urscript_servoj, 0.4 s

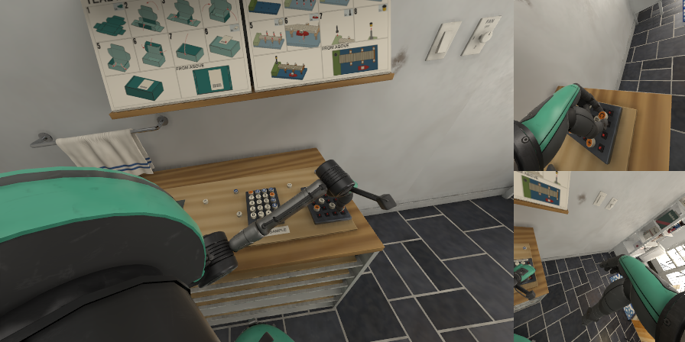R joints 130 29 -71 89 -96 106 -122, 482 -73 1280, 0 0 -100, 100 0 0, 96, tips 15 -12 123, 21 106 124, 4 106 125, -13 107 122, -28 104 102. L joints 25 15 -23 111 4 -87 28, 531 132 819, 1 0 -100, -100 -3 -1, 6, tips 15 -33 124, 15 -61 126, 7 -45 63, -11 -43 56, -22 -42 51. Torso joints 224. Base. Head 43 34. Camera 130 60 1283, 51 56 -65, 67 -73 -10
servoj([2.2635, 0.5093, -1.2317, 1.5493, -1.6713, 1.8568, -2.1312]) # right
rq_move(0) # right
set_thumb([0.015, -0.012, 0.123]) # right
set_index([0.021, 0.106, 0.124]) # right
set_middle([0.004, 0.106, 0.125]) # right
set_ring([-0.013, 0.107, 0.122]) # right
set_little([-0.028, 0.104, 0.102]) # right
servoj([0.4436, 0.2643, -0.4015, 1.9392, 0.0693, -1.5149, 0.4877]) # left
rq_move(240) # left
set_thumb([0.015, -0.033, 0.124]) # left
set_index([0.015, -0.061, 0.126]) # left
set_middle([0.007, -0.045, 0.063]) # left
set_ring([-0.011, -0.043, 0.056]) # left
set_little([-0.022, -0.042, 0.051]) # left
set_torso([0.224])
set_base([0.000, 0.000, 0.0000])
set_head([0.7498, 0.6008])

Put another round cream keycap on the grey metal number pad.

servoj([2.2626, 0.5105, -1.2313, 1.5497, -1.6709, 1.8561, -2.1315]) # right
servoj([0.4631, 0.2352, -0.4259, 1.9042, 0.0403, -1.5114, 0.5058]) # left
rq_move(255) # left
set_thumb([0.016, -0.038, 0.122]) # left
set_index([0.016, -0.056, 0.124]) # left
set_middle([0.007, -0.045, 0.064]) # left
set_ring([-0.010, -0.043, 0.056]) # left
set_base([0.000, 0.000, -0.0002])
